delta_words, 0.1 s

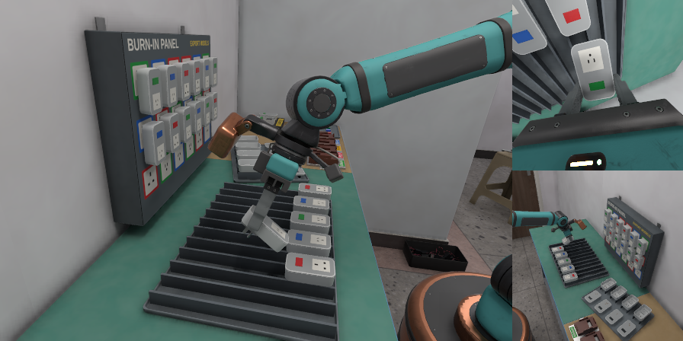R 15 299 491, -38 90 -20, -14 -27 -95, 53. Camera 437, 2 39 92, 100 -4 0

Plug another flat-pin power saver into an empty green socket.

R left 25 down 1 away 52 tipaway 2 cw 2 tipleft 12 close 6
